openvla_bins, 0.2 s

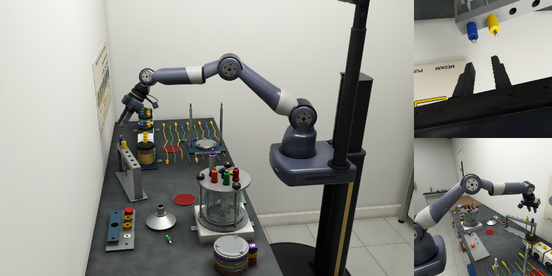R -359 -63 1695, -52 84 10, 41 36 -84, 30. Base. Camera 1713, 0 -92 -39

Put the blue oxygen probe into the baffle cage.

123 134 136 128 126 127 69 128 128 128
